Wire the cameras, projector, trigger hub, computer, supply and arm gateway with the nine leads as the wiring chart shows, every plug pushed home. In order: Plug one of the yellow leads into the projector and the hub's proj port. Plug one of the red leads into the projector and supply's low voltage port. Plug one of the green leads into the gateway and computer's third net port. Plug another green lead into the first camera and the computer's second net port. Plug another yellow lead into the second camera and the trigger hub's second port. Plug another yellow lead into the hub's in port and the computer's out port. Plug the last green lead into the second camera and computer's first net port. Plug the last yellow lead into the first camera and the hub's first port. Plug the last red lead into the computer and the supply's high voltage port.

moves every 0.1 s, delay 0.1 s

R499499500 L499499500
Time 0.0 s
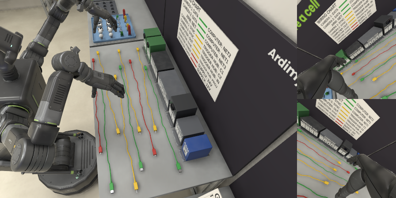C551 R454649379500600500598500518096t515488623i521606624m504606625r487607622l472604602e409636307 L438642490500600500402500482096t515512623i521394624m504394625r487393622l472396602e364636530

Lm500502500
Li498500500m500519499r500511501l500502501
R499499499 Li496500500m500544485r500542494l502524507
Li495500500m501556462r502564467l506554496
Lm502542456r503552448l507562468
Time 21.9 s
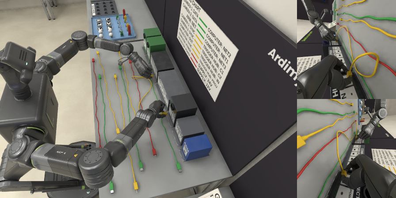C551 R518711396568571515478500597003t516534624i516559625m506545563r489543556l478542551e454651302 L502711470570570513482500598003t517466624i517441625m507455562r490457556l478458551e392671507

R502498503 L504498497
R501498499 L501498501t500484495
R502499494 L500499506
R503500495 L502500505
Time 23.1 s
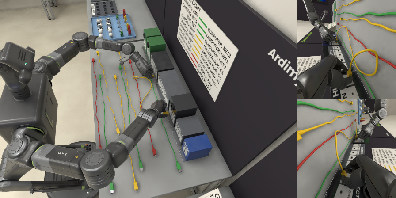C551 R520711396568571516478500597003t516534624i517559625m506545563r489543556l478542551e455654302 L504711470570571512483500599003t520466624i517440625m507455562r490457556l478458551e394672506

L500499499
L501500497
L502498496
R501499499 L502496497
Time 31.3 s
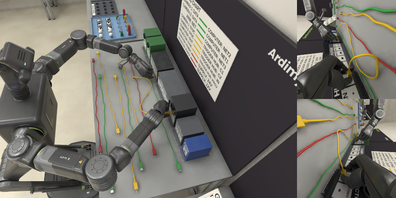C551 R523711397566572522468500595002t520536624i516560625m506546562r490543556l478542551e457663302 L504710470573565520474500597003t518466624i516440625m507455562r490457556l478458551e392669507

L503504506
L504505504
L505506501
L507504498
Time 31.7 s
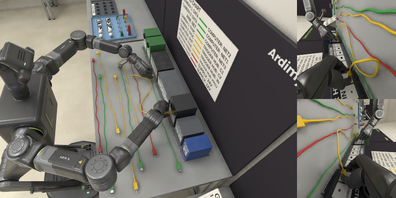C551 R523711397566572522468500595002t520536624i516560625m506546562r490543556l478542551e457663302 L503711471573565519474500597003t515466624i516441625m507455562r490457556l478458551e391670508

L507502496
L507499498
L506497501
L506498503
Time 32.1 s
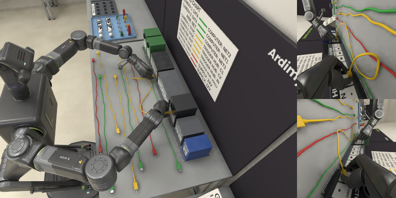C551 R523711397566572522468500595002t520536624i516560625m506546562r490543556l478542551e457663302 L503712470573565520474500597003t517466624i516441625m507455562r490457556l478458551e392670507

L507499503
hold
hold
hold
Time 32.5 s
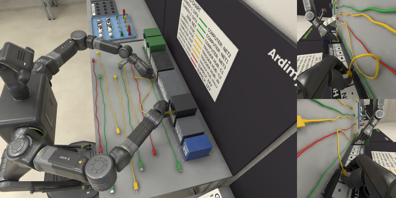C551 R523711397566571522468500595002t520536624i516560625m506546562r490543556l478542551e457663302 L504711470573565519474500597003t517466624i516441625m507455562r490457556l478458551e392670507

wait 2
L506501502
L504501502
L501501501
L498501500
L496500499
L495500498
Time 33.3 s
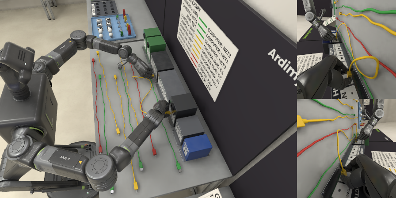C551 R523711397566572522468500595002t520536624i516560625m506546562r490543556l478542551e457663302 L503711470573565520474500597003t514466624i516441625m507455562r490457556l478458551e391670508

R509500498500501499500 L496500498
hold
L500500500t503484495
hold
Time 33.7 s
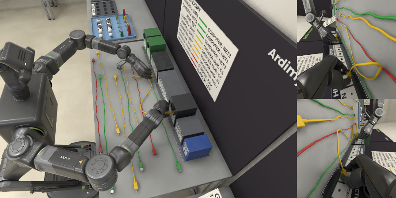C551 R523711397566572522468500595002t520536624i516560625m506546562r490543556l478542551e457663302 L501711470573565520474500597003t512466624i516441625m507455562r490457556l478458551e390670509

hold
hold
Lt504484495
hold
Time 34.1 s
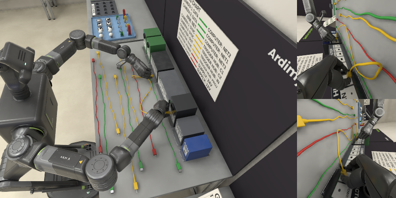C551 R523711397566572522468500595002t520536624i516560625m506546562r490543556l478542551e457663302 L501711470573565520474500597003t513466624i516441625m507455562r490457556l478458551e389670509

L502501500
L503501500
L506501500
L508500500e506498497
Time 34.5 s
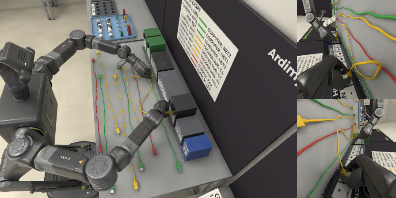C551 R523711397566572522468500595002t520536624i516560625m506546562r490543556l478542551e457663302 L502711470573565520474500597003t513466624i516441625m507455562r490457556l478458551e389670509

L507500498t504483495i502516494
L505499498
L503499502
L503500506
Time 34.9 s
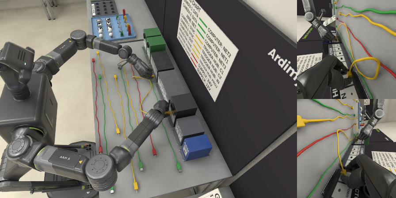C551 R523711397566572522468500595002t520536624i516560625m506546562r490543556l478542551e457663302 L503711470573565520474500597003t516467625i516441625m507455562r490457556l478458551e391670508

L504500504
L506501501
L506500499
hold
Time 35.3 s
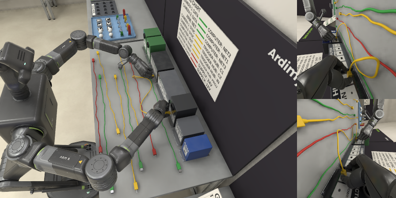C551 R523711397566572522468500595002t520536624i516560625m506546562r490543556l478542551e457663302 L503711470573565519474500597003t517466625i516441625m507455562r490457556l478458551e391670508

Lt499484494
hold
hold
L504500501
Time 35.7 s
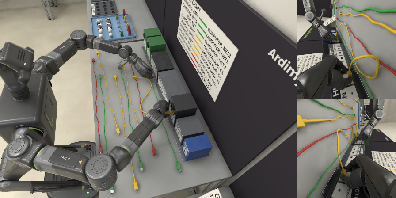C551 R523711397566572522468500595002t520536624i516560625m506546562r490543556l478542551e457663302 L503711470573565519474500597003t518466624i516441625m507455562r490457556l478458551e392670508

L503500500
L502499500
L502500499t498484495
L502499499
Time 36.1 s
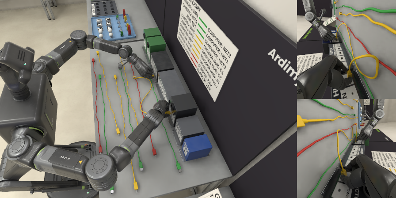C551 R523711397566572522468500595002t520536624i516560625m506546562r490543556l478542551e457663302 L503711470573565520474500597003t517466624i516441625m507455562r490457556l478458551e391670508

L502500498
hold
L502500500
L502500502
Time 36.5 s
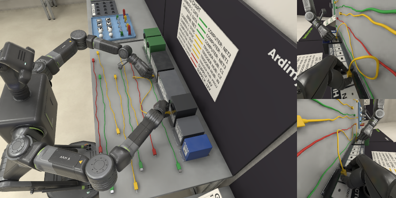C551 R523711397566572522468500595002t520536624i516560625m506546562r490543556l478542551e457663302 L503711470573565520474500597004t517467624i516441625m507455562r490457556l478458551e391670508

L502500503t498483494
hold
hold
L503501500
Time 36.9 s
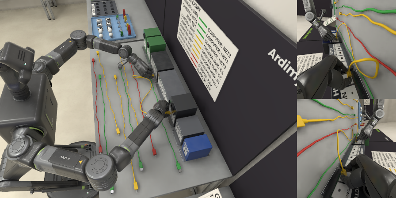C551 R523711397566572522468500595002t520536624i516560625m506546562r490543556l478542551e457663302 L503711470573565520474500597003t515466624i516441625m507455562r490457556l478458551e391670508

hold
hold
hold
L501500499
L498500499500500499500
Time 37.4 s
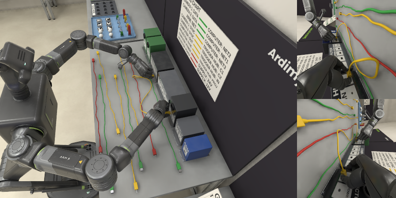C551 R523711397566572522468500595002t520536624i516560625m506546562r490543556l478542551e457663302 L503711470573565520474500597003t515466624i516441625m507455562r490457556l478458551e391670508

L497501499501502496500
L497502500502503494500
L499502500t503484495
hold
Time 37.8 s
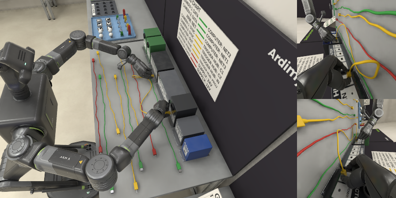C551 R523711397566572522468500595002t520536624i516560625m506546562r490543556l478542551e457663302 L502711470576562519476500597003t513466624i516441625m507455562r490457556l478458551e389671509

hold
hold
hold
hold
L503500500t504483495
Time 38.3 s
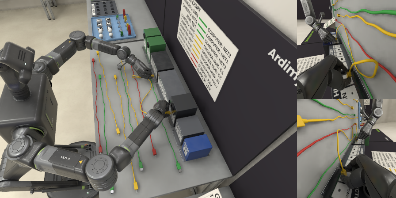C551 R523711397566572522468500595002t520536624i516560625m506546562r490543556l478542551e457663302 L502711470577560519477500597003t513467624i516441625m507455562r490457556l478458551e389672509

L504500500
L505500500
hold
L503500498
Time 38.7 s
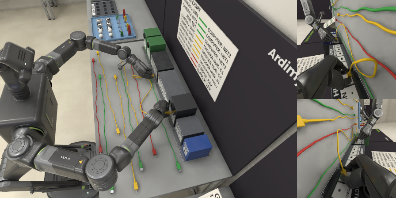C551 R523711397566572522468500595002t520536624i516560625m506546562r490543556l478542551e457663302 L503711470577560519477500597003t514467624i516441625m507455562r490457556l478458551e389672509

L502500497
L502500497
hold
L501500500
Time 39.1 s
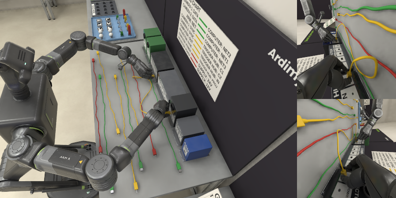C551 R523711397566572522468500595002t520536624i516560625m506546562r490543556l478542551e457663302 L503711470577560519476500597004t515467625i516441625m507455562r490457556l478458551e390672508

L501500502
L501500503
L501500503
hold
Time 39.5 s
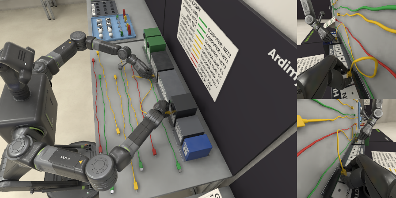C551 R523711397566572522468500595002t520536624i516560625m506546562r490543556l478542551e457663302 L503711470577560519477500597003t515467625i516441625m507455562r490457556l478458551e390672508

L502500500
L503500499
L504500499
hold
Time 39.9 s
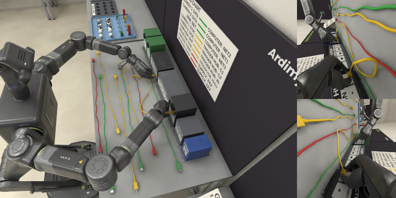C551 R523711397566572522468500595002t520536624i516560625m506546562r490543556l478542551e457663302 L503711470577560519477500597003t515467625i516441625m507455562r490457556l478458551e390672508

hold
hold
L504500500t504474489i504524489m500500501
L506500500t505467484i506530484
L507500501500501500500t505466483i506531483
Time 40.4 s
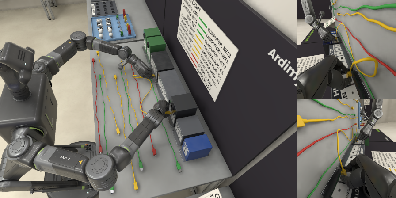C551 R523711397566572522468500595002t520536624i516560625m506546562r490543556l478542551e457663302 L504711470577560519477500597003t515466624i516441625m507455562r490457556l478458551e390672508

L508500502500504500500t505466484i504533482
L509500503500505499500
L508501503500506499500
L509501504500505499500
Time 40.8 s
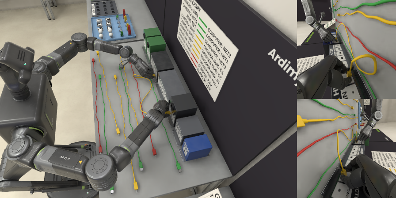C551 R523711397566572522468500595002t520536624i516560625m506546562r490543556l478542551e457663302 L505711471578561516480500598002t516466624i516442625m507455563r490457556l478458551e391674508

L509501504500505500500
L510501504e507502496
L511502504500502500500e507500496
hold
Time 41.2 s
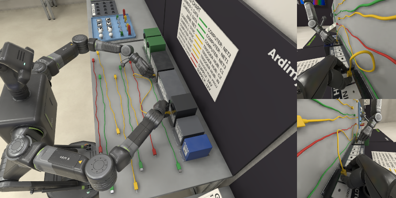C551 R523711397566572522468500595002t520536624i516560625m506546562r490543556l478542551e457664303 L506711471579561510487501599002t518466624i516442625m507455563r490457556l478458551e393677507

L511502503
L509502503
L510502503
hold
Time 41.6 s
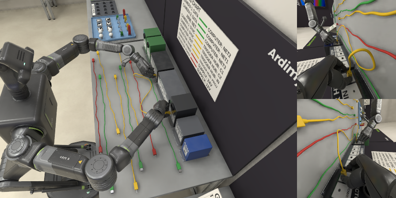C551 R523711397566572522468500595002t520536624i516560625m506546562r490543556l478542551e457664303 L507711471579561509488501599002t519465624i516441625m507455563r490457556l478458551e394676506

hold
R502500499t499525490i504474489 L502502501t500474489i504525489
R497499499t499509497i501491497 L496501499t500491497i501509497
R496499499t500499500i500501500 L495500498t500501500i500499500
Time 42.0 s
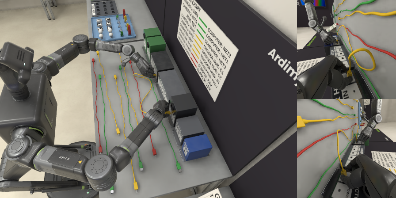C551 R523711397567571522469500595002t519535624i516560625m506546562r490543556l478542551e457663302 L507711471579561509488501599002t519465624i516441625m507455563r490457556l478458551e394676506

R496498498i500501500 L495499498t501501500
R493494497t501499500i500501500e498492497 L492495498t501501500i500499500
R489489495500501500500t501498500i500502500e496485495 L488492498501499500500t501502500i500498500
R486486494500507500500t501497499i500502499 L485487499500493500500t501503500i500497500
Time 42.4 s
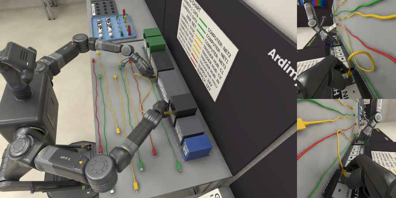C551 R522710396567571521469500595006t520533624i516563626m506546562r490543556l478542551e456661301 L505710471579561510487501599006t519468624i516438626m507455563r490457556l478458551e391676508

R486485494500513500500 L483486500499487500500i500498499
R487487493500516500500t499497500i500501500m500500502r500499501l500499501 L484487501499484501500
R488488493500516500500t497498501m500498506r500499502l500500503e488455512 L486489502499485501500t498501500m500501504r500500503l500500502
R489490491500515501500t496498501i499500500m500498507r500498506l500499504 L488490503499485501500t497501500m500500506r500502506l501502505
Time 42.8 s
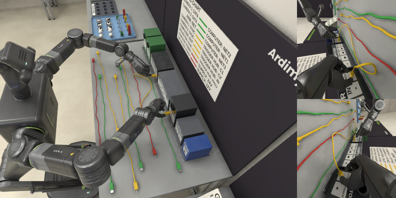C551 R517705394570571511484501599010t520530623i516565625m506545563r490542556l478541551e452645301 L499706472576561522472501596010t519471625i516436625m507455563r490457556l478458551e385669510

R490491490500517501500m500499507r500499504l501497504 L487491505498484501500t496501500i499500501m500500506r500501504l500501503e490490503
R490489487500519500500t497500500i499500500m500501504l501498505 L485489507498482501500m500502504r500503504l501502505e488497504
R490489485500521499500m500501503r500498503l500500503 L483489510498479501500m500502504r500502504
R490489483501522499500t499500500m500500502r500498503l500501503 L483489514498478501500t499500500m500501504
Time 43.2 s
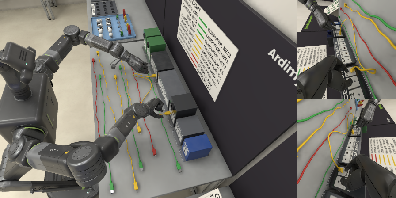C551 R514702389570571495506501600011t516529624i515565625m507544571r490541561l478539557e450640300 L494703475569563536452502588010t516471624i515435626m507457570r490460562l478460556e381664512

R491491481501523500500m500499503r500499503l501500502 L484490517498478501500m500499503l500500502
R491493479500523500500m500500502 L484491520498478501500r500499502
R492494477499522500500r500501501 L484493522499478501500
R493495476500522499500r500501501e497491503 L483495524499478501500m499500501
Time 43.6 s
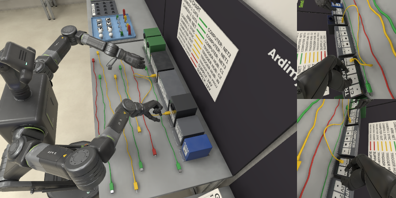C551 R510699381566571475535500594011t515529624i515565625m507544574r490539564l479539559e449640298 L487700483555565552429504570010t515471624i515436626m507457574r490460566l478461559e377665513

R493497474500522500500r500501501e497491503 L482496526499478501500
R493499473500522500500r500501501 L482497527498478502500
R494500471499522500500 L482498528498478502500
R495502471499522500500 L482500528498478501500
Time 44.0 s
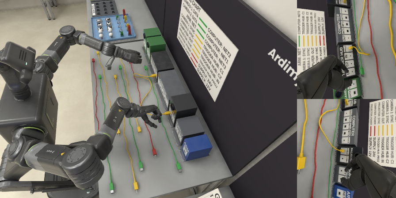C551 R507698371556571458560500580011t515529624i515565625m507544574r490540566l479539559e448637299 L480699494537567564412503547010t515471624i515436626m506457574r490460566l478461559e374666514

R495504471499522500500 L482503528499478501500
R496505472500522500500 L483504529499478501500e499497500
R496507473500522500500 L484506528499478502500e503498499
R497508475500522500500 L486507526499478502500e505499499
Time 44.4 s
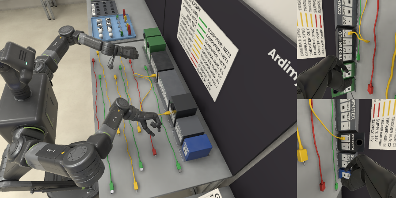C551 R505700360542571443580500560011t515529624i515565625m507544574r490540566l479539559e448637300 L473700505517569571402503520010t515471624i515436626m506457574r490460566l478461559e373666514

R497511478499522500500 L488510522499479502500e509503498
R499512481500522500500 L490511519499478501500e512501497
R499515484500520500500 L492514515499480501500
R499518488500516500500 L494518511499484501500
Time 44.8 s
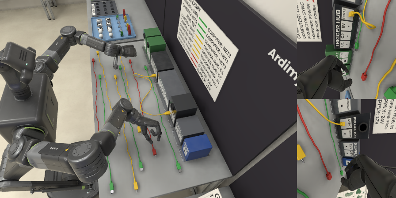C551 R504704352524571434594500534011t515529624i515565625m507544574r490540566l479539559e450639303 L468705514495570571400501492010t515471624i515436626m506457574r490460566l478461559e375666514

R499516492499511500500 L496516506499490501500
R499509496 L497508502
hold
hold
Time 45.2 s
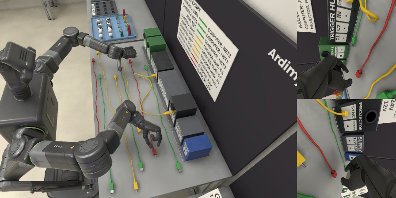C551 R504709349515570431598500522011t515529624i515565625m507544574r490540566l479539559e453642307 L466710517486571569402500480010t515471624i515436626m506457574r490460566l478461559e378667513

hold
L500499499
hold
hold
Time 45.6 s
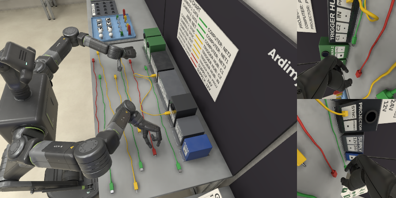C551 R504709349515570431598500522011t515529624i515565625m507544574r490540566l479539559e453642307 L466710516486571569402500480010t515471624i515436626m506457574r490460566l478461559e378667513

L499498499
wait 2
R499507497e501502501 L498505497
R499515496501500499500e502504502 L498512496501500500500
R499522496e504509502 L498519496
R499522497 L500520497
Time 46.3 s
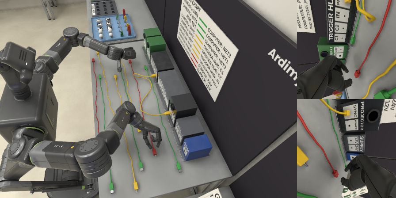C551 R504712349516570431598500522011t515529624i515565625m507544574r490540566l479539559e453643307 L466712516486571569402500480010t515471624i515436626m506457574r490460566l478461559e378668513

R499519498 L499518498
R499515498 L499514499
L499507499
L499502499
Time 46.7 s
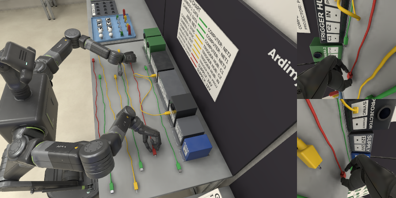C551 R504719348516571431598499522011t515529624i515565625m507544574r490540566l479539559e455647308 L466719516486571569402500480010t515471624i515436626m506457574r490460566l478461559e379670513

R499499499
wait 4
L498497499
hold
hold
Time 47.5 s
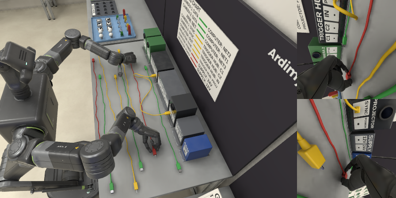C551 R503720348516571431598499522011t515529624i515565625m507544574r490540566l479539559e455647308 L466720516486571569402500480010t515471624i515436626m506457574r490460566l478461559e379671513

hold
hold
Rt500504500i500496500 Lt500495500i500506500
Ri500495500
Rt500504500 Lt500495500i501507500
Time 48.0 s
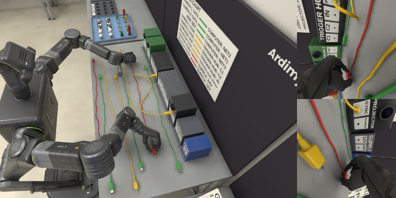C551 R503720348516571431598499522010t515529624i515565625m507544574r490540566l479539559e455647308 L466720516486571569402500480009t515471625i515437626m506457574r490460566l478461559e379671513

Rt500504500i501495500 Lt500498499i500503499
Rt500501500i500498500 Lt501492498i502509497m500500499r500500499l501500499
Rt500507498i501492498m500499499r500500499l500500499 Lt501486495i502515494m501500497r500500497l501500497
Rt501514495i502486494m500500497r500500497l500500497 Lt502482494i503517493
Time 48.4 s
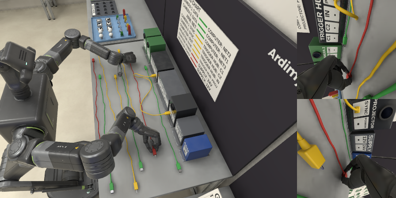C551 R503720348516571431598499522005t515532625i516561626m507544574r490540566l479539559e455647308 L466720516486571569402500480005t515468624i516441626m506457574r490460566l478461559e379671513

Rt502517494i503483493 Lm500500497r500500497
Ri503485494m500500497r500500497 Lt502482494m500500497r500500497l501500498
Rt502517494i503484494m500500497r500500497l501501498 Lm500500497l501499498
Rm500500497l501501498 Lm500500497r500500497l500500498
